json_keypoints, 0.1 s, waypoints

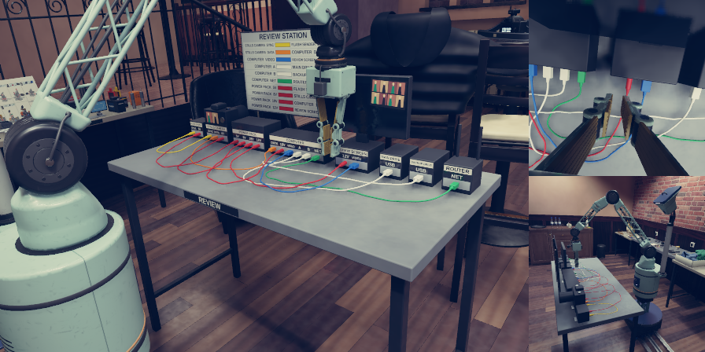R 756 -193 82, -1 2 -100, -1 -100 -2, 19. Base. Camera -251 -874 466, 67 65 -36, 67 -74 -8
{"arm": {"points": [757.1, -195.6, 202.4, 756.7, -173.5, 82.9, 756.3, -212.5, 82.0]}, "base": [0.0, 0.0, 0.000]}

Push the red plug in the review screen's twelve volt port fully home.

{"arm": {"points": [779.5, -214.7, 202.3, 779.4, -195.1, 82.3, 779.5, -234.1, 82.3]}, "base": [-0.1, 0.3, 0.000]}
